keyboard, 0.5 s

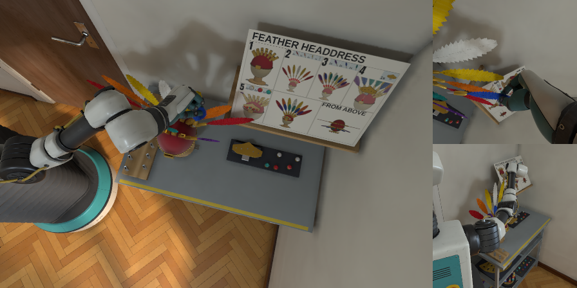R -37 674 292, 64 77 3, 21 -21 95, 0, tips 16 41 124, 18 54 125, 7 45 63, -10 43 56, -22 42 51. Base. Camera 1171, 1 96 28, 100 -1 0

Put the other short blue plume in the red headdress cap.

> a7 f61 s31 i8 e2 j10
